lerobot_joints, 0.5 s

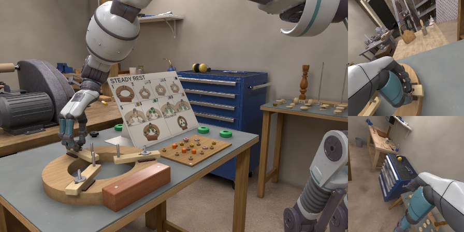R joints 113 22 -60 113 67 -115 78, 598 53 573, 0 0 -100, 100 0 0, 119, tips 21 -14 152, 30 130 154, 6 130 155. L joints 84 120 -114 88 -105 72 -40, -33 938 79, 0 0 -100, 96 -29 0, 33, tips 21 -28 153, 35 -81 155, 8 -81 155. Torso joints 517. Base. Camera -887 663 373, 97 -5 -24, -5 -100 0
{"right_j1.pos": 112.5, "right_j2.pos": 21.5, "right_j3.pos": -60.1, "right_j4.pos": 112.8, "right_j5.pos": 66.7, "right_j6.pos": -115.2, "right_j7.pos": 78.1, "right_grip.pos": 100, "right_thumb_x.pos": 21.3, "right_thumb_y.pos": -13.6, "right_thumb_z.pos": 151.9, "right_index_x.pos": 30.0, "right_index_y.pos": 129.6, "right_index_z.pos": 153.6, "right_middle_x.pos": 5.7, "right_middle_y.pos": 130.3, "right_middle_z.pos": 154.5, "left_j1.pos": 84.0, "left_j2.pos": 119.5, "left_j3.pos": -114.4, "left_j4.pos": 88.4, "left_j5.pos": -105.1, "left_j6.pos": 71.6, "left_j7.pos": -40.4, "left_grip.pos": 28, "left_thumb_x.pos": 20.9, "left_thumb_y.pos": -27.5, "left_thumb_z.pos": 153.3, "left_index_x.pos": 34.9, "left_index_y.pos": -80.5, "left_index_z.pos": 155.0, "left_middle_x.pos": 8.2, "left_middle_y.pos": -81.5, "left_middle_z.pos": 155.3, "t1.pos": 517.4, "forward.pos": 0.0, "left.pos": 0.0, "turn_left.pos": 0.0}

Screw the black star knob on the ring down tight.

{"right_j1.pos": 112.5, "right_j2.pos": 21.5, "right_j3.pos": -60.1, "right_j4.pos": 112.8, "right_j5.pos": 66.7, "right_j6.pos": -115.2, "right_j7.pos": 78.1, "right_grip.pos": 100, "right_thumb_x.pos": 21.2, "right_thumb_y.pos": -13.5, "right_thumb_z.pos": 151.9, "right_index_x.pos": 30.0, "right_index_y.pos": 129.5, "right_index_z.pos": 153.6, "right_middle_x.pos": 5.7, "right_middle_y.pos": 130.2, "right_middle_z.pos": 154.5, "left_j1.pos": 84.0, "left_j2.pos": 119.5, "left_j3.pos": -114.4, "left_j4.pos": 88.4, "left_j5.pos": -105.1, "left_j6.pos": 71.5, "left_j7.pos": -40.2, "left_grip.pos": 47, "left_thumb_x.pos": 20.8, "left_thumb_y.pos": -20.4, "left_thumb_z.pos": 153.2, "left_index_x.pos": 33.7, "left_index_y.pos": -95.7, "left_index_z.pos": 154.1, "left_middle_x.pos": 8.7, "left_middle_y.pos": -95.2, "left_middle_z.pos": 154.1, "t1.pos": 517.4, "forward.pos": 0.0, "left.pos": -0.2, "turn_left.pos": 0.0}
